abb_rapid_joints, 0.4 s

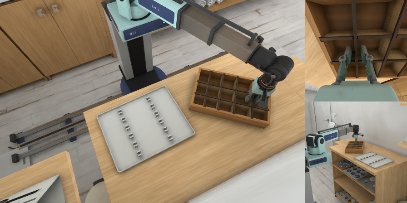R joints -23 89 136 138 0 -89 64, 726 285 47, 0 0 -100, -66 -75 0, 26. Torso joints 651. Base. Camera 932 -279 831, -44 16 -88, 41 91 -4
MoveAbsJ [-22.8,88.7,136.2,137.7,0.1,-88.9,64.2], vmax, fine, tool0;
g_MoveTo 26.0;
Set_torso [650.7];
Set_base [0.0,0.0,0.0];

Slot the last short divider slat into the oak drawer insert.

MoveAbsJ [-22.8,92.3,135.7,137.2,0.1,-92.4,64.2], vmax, fine, tool0;
Set_base [0.0,-0.1,0.0];
